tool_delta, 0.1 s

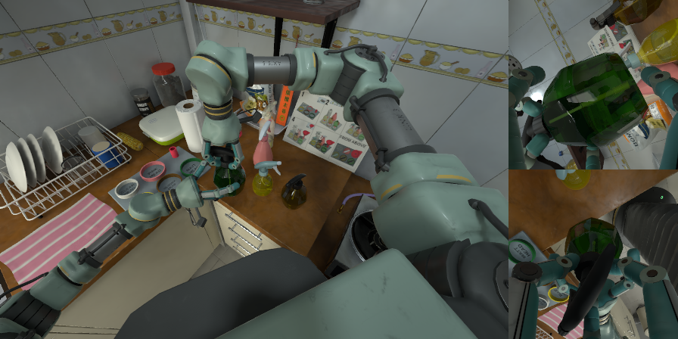R -75 384 368, 0 100 0, -12 1 -99, 31, tips 0 -26 147, 16 15 145, -21 9 146. L -81 463 366, 89 0 46, 0 100 0, 120, tips 0 68 147, 59 -34 146, -58 -34 147. Base. Head -22 49. Camera 672, 0 75 66, 100 0 0

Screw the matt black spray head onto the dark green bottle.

R500500499500500500485t501520491i488486492m521486487 L500500500500500500501t500500500i500500500m500500501 B500500500
